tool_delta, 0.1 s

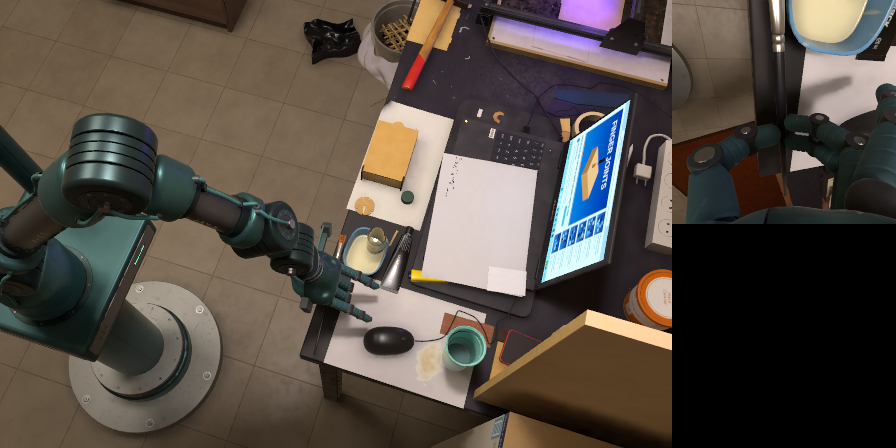R -19 1256 362, 24 97 -5, 94 -25 -22, 3, tips 0 -13 128, 35 88 140, 12 8 131, -12 8 131, -35 88 140. Camera 1296, 0 92 38, 100 0 0

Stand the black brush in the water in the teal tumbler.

R493528455483502480497t500505497i500493504m500495498r500495498l500493504
